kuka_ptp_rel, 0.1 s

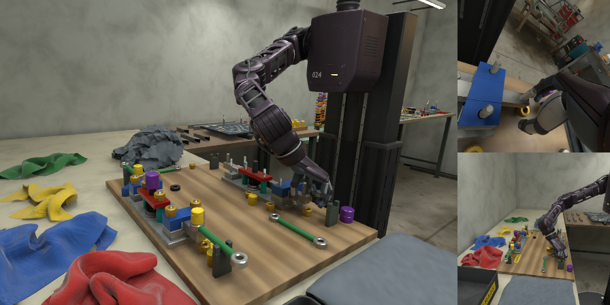R joints 68 -9 -102 55 115 -69 -95, 374 171 54, 0 0 -100, -86 51 0, 40, tips 13 13 105, 20 65 105, 6 66 105, -8 34 55, -19 34 49. Torso joints 730. Base. Camera 879 545 319, -58 -78 -25, -81 59 3

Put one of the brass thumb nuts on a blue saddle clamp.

PTP_REL {A1 -1.07, A2 -0.42, A3 -0.20, A4 -1.33, A5 -0.42, A6 0.22, A7 -0.92}
GRIP(38.0)
SET_thumb({thumb_x 0.0, thumb_y 3.3, thumb_z 0.0})
SET_index({index_x 0.0, index_y -1.2, index_z 0.0})
SET_middle({middle_x -1.0, middle_y -1.1, middle_z 0.0})
SET_little({little_x 0.9, little_y -1.0, little_z 0.9})
